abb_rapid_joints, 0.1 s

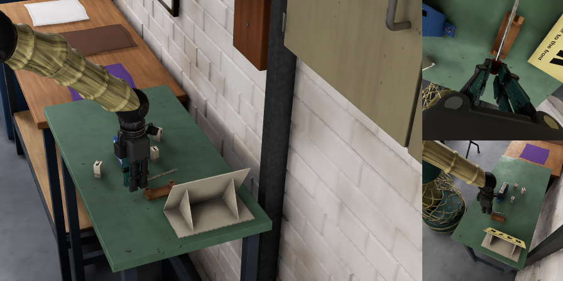R joints 144 17 19 107 -35 -46 20, 719 -189 63, 0 0 -100, 20 -98 1, 16. Torso joints 551. Camera 322 -1646 1166, 32 77 -54, 93 -38 2
MoveAbsJ [143.9,17.1,18.6,107.2,-35.3,-46.4,20.2], vmax, fine, tool0;
g_MoveTo 16.1;
Set_torso [551.4];

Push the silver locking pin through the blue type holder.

MoveAbsJ [143.5,21.6,23.8,105.1,-40.3,-52.8,3.8], vmax, fine, tool0;
g_MoveTo 0.0;
